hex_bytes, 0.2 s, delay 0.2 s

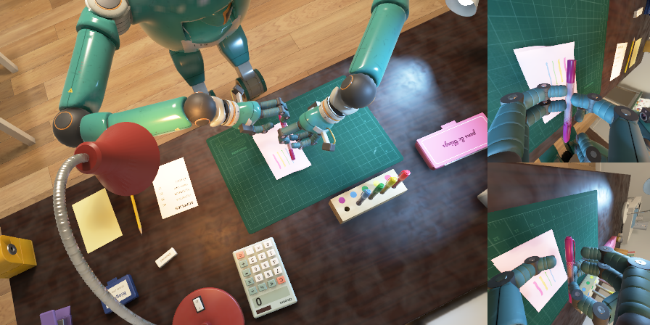R 1 800 416, 73 66 17, 64 -75 14, 32, tips 0 -25 130, 12 24 131, -12 24 131. L 20 813 358, -63 76 -14, -75 -65 -17, 4, tips 0 11 129, 12 -9 130, -12 -10 130. Base. Camera 1619, -11 93 35, 99 11 0

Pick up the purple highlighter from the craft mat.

805806829800800800BE0800800800800800800800800800800800800800800800FFF800800800800800800800800800800800800
